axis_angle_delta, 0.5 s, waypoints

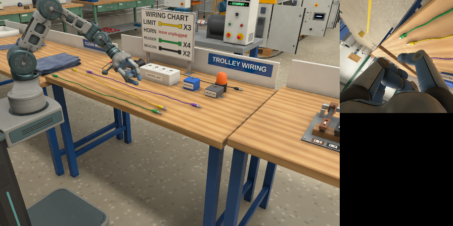R 463 -266 998, 0 -79 -61, 100 -5 6, 0, tips 0 21 129, 18 0 158, 0 -19 96, -18 0 158. Base. Camera -477 -1098 1468, 73 50 -46, 57 -82 0

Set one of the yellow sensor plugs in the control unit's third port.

position: 3.1 -1.3 -3.4; rotation: 0.17 0.76 0.63 42.9; thumb: 0.0 0.8 -0.8; index: 0.0 0.0 0.0; middle: 0.0 -0.5 0.3; ring: 0.0 0.0 0.0
